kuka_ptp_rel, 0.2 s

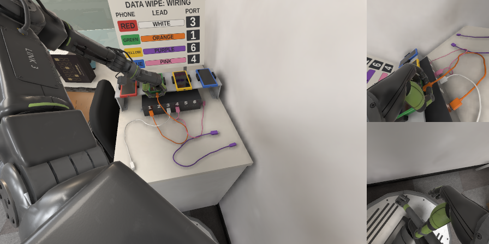R joints -17 3 -2 25 27 0 65, 42 -220 411, 13 58 -81, 9 -82 -57, 96, tips 15 -12 123, 21 106 124, 4 106 125, -13 107 122, -28 104 102. L joints -33 122 -15 88 20 40 71, 439 455 985, 10 -11 -99, -73 66 -15, 1, tips 20 -35 106, 19 -56 108, 7 -45 63, -10 -43 56, -22 -42 51. Torso joints 470. Base. Head 37 50. Camera 79 43 1434, 52 38 -76, 60 -80 0

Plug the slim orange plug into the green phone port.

L: PTP_REL {A1 0.47, A2 -0.05, A3 -0.23, A4 0.66, A5 -0.07, A6 -0.19, A7 -0.12}
L: GRIP(0.0)
